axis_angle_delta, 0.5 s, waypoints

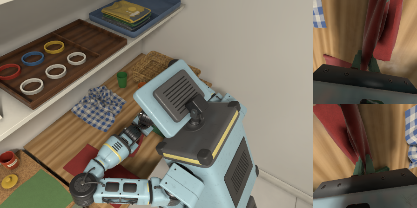R 435 13 833, 31 0 -95, 95 0 31, 8. L 437 141 830, 32 -1 -95, -95 1 -32, 20. Base. Camera 11 573 1867, 33 -58 -74, -83 -56 7

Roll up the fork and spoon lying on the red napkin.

right position: 0.2 0.0 -0.5; rotation: -0.01 -1.00 0.01 5.2; gripper: 0.8
left position: 0.1 0.0 -0.5; rotation: 0.02 -1.00 0.05 5.0; gripper: 1.7
